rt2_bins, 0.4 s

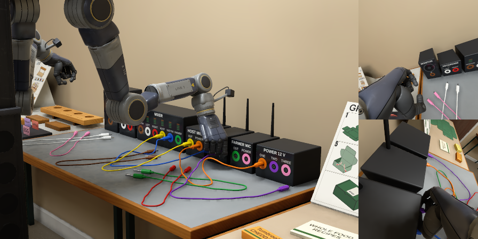R 522 -238 35, 21 24 -95, -25 -92 -29, 0, tips 14 36 105, 19 58 108, 6 45 63, -10 43 56, -22 42 51. L 355 420 213, 21 -13 -97, -92 -36 -15, 12, tips 17 -28 106, 17 -66 108, 6 -43 74, -10 -40 66, -21 -39 60. Base. Camera -682 -1476 504, 63 75 -20, 76 -64 0

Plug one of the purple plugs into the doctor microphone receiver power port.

0 126 127 127 128 129 127 245 122 109 139 124 147 141 128 128 128 128 128 128 128 128 128 129 128 128 128 128 128 224 128 128 128 128 128 128 128 128 128 128 128 128 128 128 128 128 128 128
